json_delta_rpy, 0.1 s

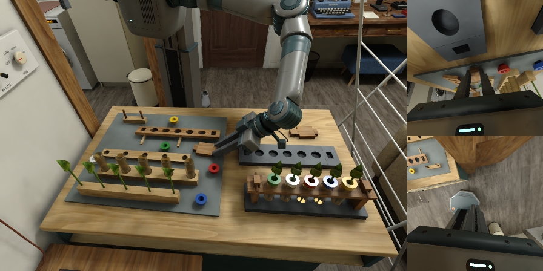R 373 -141 1260, 0 0 -100, 0 -100 0, 2. L 533 545 907, 15 -69 -71, 98 22 0, 25. Base. Camera 998 744 1485, -62 -33 -71, -43 90 -5

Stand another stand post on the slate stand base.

{"right": {"grip": 0.05}, "left": {"position": {"x": 0.1, "y": 0.0, "z": 11.1}, "rotation": {"roll": 0.4, "pitch": 0.2, "yaw": 0.0}, "grip": 0.00}}
